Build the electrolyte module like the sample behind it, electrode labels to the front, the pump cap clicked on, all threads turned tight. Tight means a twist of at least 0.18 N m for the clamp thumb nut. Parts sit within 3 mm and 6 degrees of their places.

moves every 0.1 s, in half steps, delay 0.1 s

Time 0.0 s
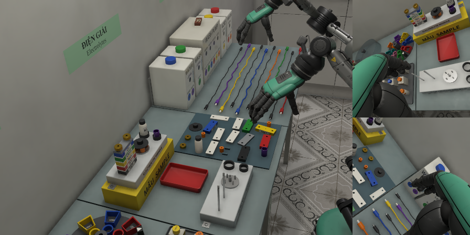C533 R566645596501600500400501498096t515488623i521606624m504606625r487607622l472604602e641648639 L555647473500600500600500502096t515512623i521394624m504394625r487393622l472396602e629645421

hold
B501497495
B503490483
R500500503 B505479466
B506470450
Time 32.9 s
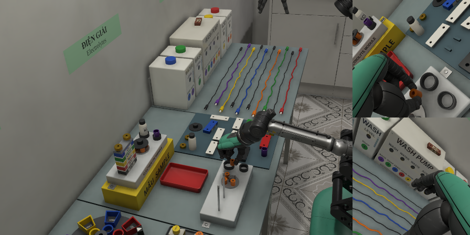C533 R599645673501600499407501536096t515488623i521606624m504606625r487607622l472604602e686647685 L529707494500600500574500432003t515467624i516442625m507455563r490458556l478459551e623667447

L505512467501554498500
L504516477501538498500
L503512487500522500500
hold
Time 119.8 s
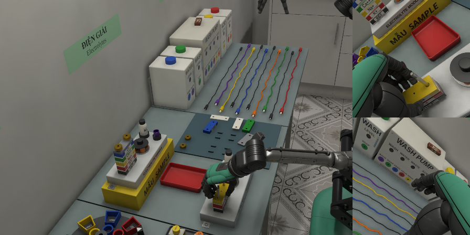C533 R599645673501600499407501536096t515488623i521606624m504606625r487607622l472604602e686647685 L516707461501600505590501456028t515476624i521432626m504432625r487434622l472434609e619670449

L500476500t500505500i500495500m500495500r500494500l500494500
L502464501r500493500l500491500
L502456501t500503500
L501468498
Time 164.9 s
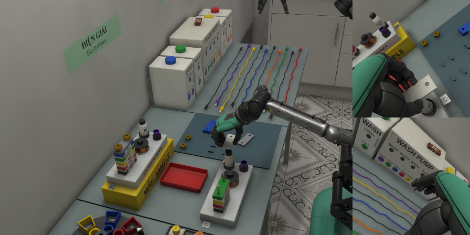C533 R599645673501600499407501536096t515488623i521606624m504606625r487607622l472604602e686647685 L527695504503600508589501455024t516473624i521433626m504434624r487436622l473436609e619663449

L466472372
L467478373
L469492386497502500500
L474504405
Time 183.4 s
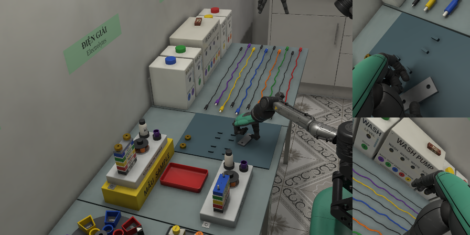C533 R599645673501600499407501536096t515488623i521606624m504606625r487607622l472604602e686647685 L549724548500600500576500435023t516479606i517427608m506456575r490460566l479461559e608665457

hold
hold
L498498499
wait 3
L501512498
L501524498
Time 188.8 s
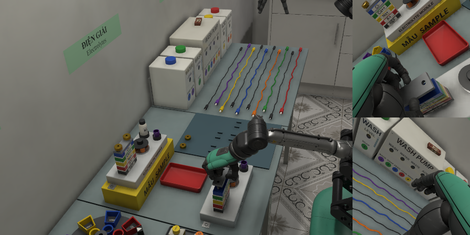C533 R599645673501600499407501536096t515488623i521606624m504606625r487607622l472604602e686647685 L516695461501600499593499463014t518474607i518434608m506455563r490457556l478458551e619665449

L500508500
L500510500
L500506500
hold
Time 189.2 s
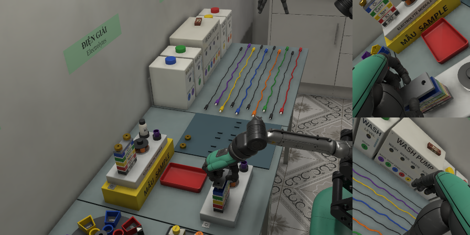C533 R599645673501600499407501536096t515488623i521606624m504606625r487607622l472604602e686647685 L516696461501600499593498463014t518474607i518434608m506455563r490457556l478458551e619665449

hold
L502500501
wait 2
L500504500
L500510497
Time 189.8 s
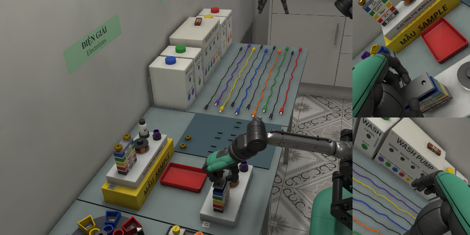C533 R599645673501600499407501536096t515488623i521606624m504606625r487607622l472604602e686647685 L516696461501600499593498463014t518474607i518434608m506455563r490457556l478458551e619665449

L500514497
L501512498
L502508501
hold
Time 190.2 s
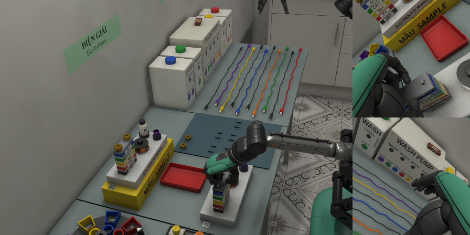C533 R599645673501600499407501536096t515488623i521606624m504606625r487607622l472604602e686647685 L516699460501600498593498463014t518474607i518434608m506455563r490457556l478458551e619665449

hold
hold
L500496500t500496498i501505498
Lt499500500i500501500
L500496500t500501500i500499500
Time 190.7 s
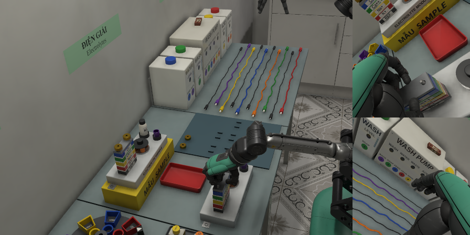C533 R599645673501600499407501536096t515488623i521606624m504606625r487607622l472604602e686647685 L516699460501600499593498463014t518474607i518433608m506455563r490457556l478458551e620665449

L500496500t500502500i500498500
L500488500t500503500i500498500
L500478500t499504500i499496500m500500501r500501501l500500501
L501464498t499504500i499495500m500501505r500502504
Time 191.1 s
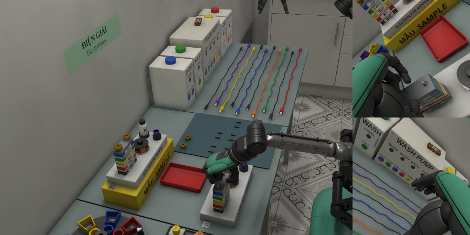C533 R599645673501600499407501536096t515488623i521606624m504606625r487607622l472604602e686647685 L516698460501600499593499463018t517477607i518431608m506455563r490457556l478458551e619665449

L502456501i499496499m500501506l501502505
L502466501m500500506r500501506l500501503
Lm500500506
Lm500500505r500500502l501502503
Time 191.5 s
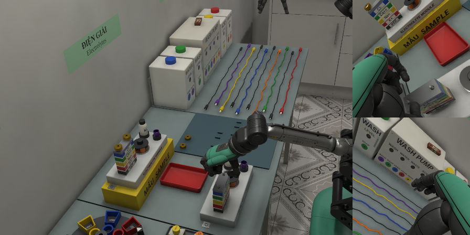C533 R599645673501600499407501536096t515488623i521606624m504606625r487607622l472604602e686647685 L516691461501600499593498463023t517480607i517427608m506456570r490459562l478460555e618664450

Lr500500502l501502503
Lm500500502r500500502l500500501
Lt500501504i500496506m500500505l500499500
Lt502509513i501486515m499496523r500501501
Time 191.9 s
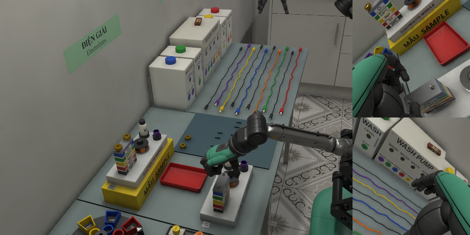C533 R599645673501600499407501536096t515488623i521606624m504606625r487607622l472604602e686647685 L516691460501600499593498463023t517480607i517426608m506456574r490459564l478461557e618664450

Lt501521516i502475516m498472544r500501501l500500501
Lt498528511i504474509m500448544r500501501l500500502
Lt498522505i506486503m501448527r500500501
Lt499511500i505495500m502463507
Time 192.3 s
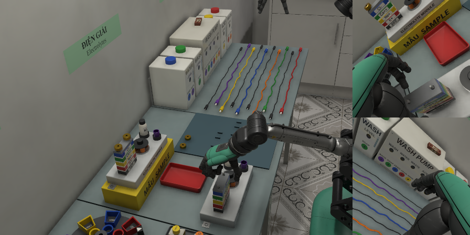C533 R599645673501600499407501536096t515488623i521606624m504606625r487607622l472604602e686647685 L516691460501600499593498463080t516504624i519397625m505420623r490460565l478461558e618664450

Lt499505499i503498499m501483500
hold
Lm500497500
L499498502t500493501i501501500m500503500
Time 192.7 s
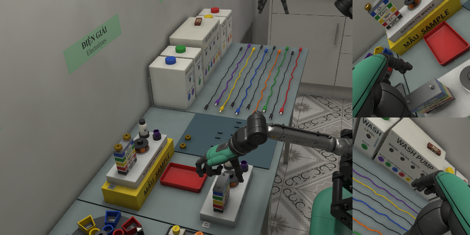C533 R599645673501600499407501536096t515488623i521606624m504606625r487607622l472604602e686647685 L516691460501600499593498463096t515512623i523397625m506394625r490460566l478460559e618664450

L497490516t500487502i501506500m500509500
L493482536t500484501i500509500m500512500
L485486566t500487500i500507499m500512500
L477500594t500489500i500508499m500512500
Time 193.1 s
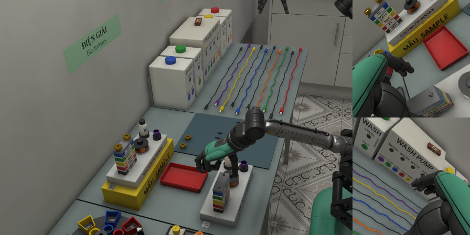C533 R599645673501600499407501536096t515488623i521606624m504606625r487607622l472604602e686647685 L515689467501600499593499463074t515496624i523407626m506406625r490460566l478460559e616663451

L474522615t500488500i500510500m500512500
L470538625t500485500i500511500m500512500
L471546628i500512500m500512500e463496534
L471546628t500497500i500511500m500511500
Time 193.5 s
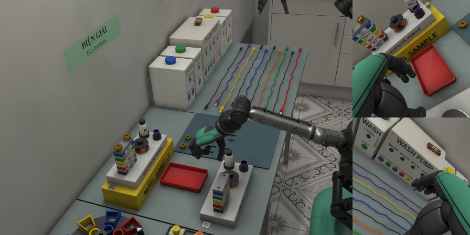C533 R599645673501600499407501536096t515488623i521606624m504606625r487607622l472604602e686647685 L509694489501600498593498463048t515482624i524418626m506419625r490460566l478460559e610663456

L471544628t500498500i500505500m500505500
L471546631502500501500t500502500i500501500m500501500
L469548630t500495499i500502499m500502499r500500499l501500500
L471546628t500499500i500503500m500502500r500500501
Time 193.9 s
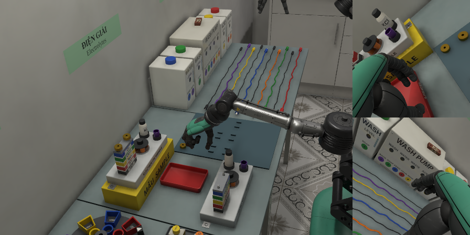C533 R599645673501600499407501536096t515488623i521606624m504606625r487607622l472604602e686647685 L502704516501600499593498463039t515480624i524425626m506426625r490460566l478460559e600663466

L471546628502500501500t500498500i500502500r500500501e453506584
L472546627t500494499i500504499m500503499r500500499l500500499e458506591
L475540614t499500500i500501500m501500500r500500499l500501501
L478536598t500501500m500499500r499500500
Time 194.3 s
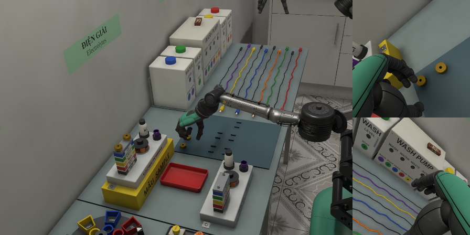C533 R599645673501600499407501536096t515488623i521606624m504606625r487607622l472604602e686647685 L495714545501600499593499462030t515475624i524430625m506430624r490460565l479461559e588666488

L482526572r500500501l500500501
L488518548i500499500
L493508523
hold
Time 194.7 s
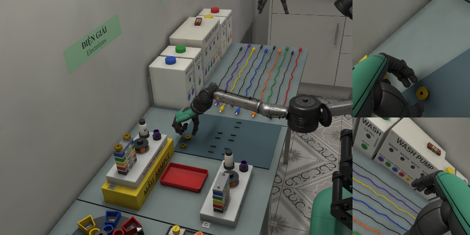C533 R599645673501600499407501536096t515488623i521606624m504606625r487607622l472604602e686647685 L493718556501600499593499463034t515478624i524428625m506428625r490460566l479461560e585667499

hold
hold
hold
L500512500
L500524500502500501500
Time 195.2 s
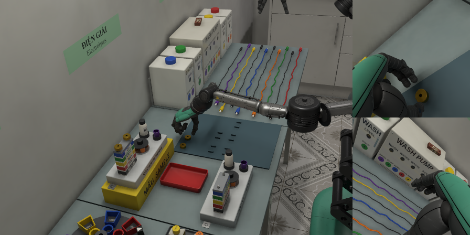C533 R599645673501600499407501536096t515488623i521606624m504606625r487607622l472604602e686647685 L492719556500600499593499463034t515478624i524428625m506428625r490460566l479461560e585668500

L502530501
L500524500
L500514500
hold
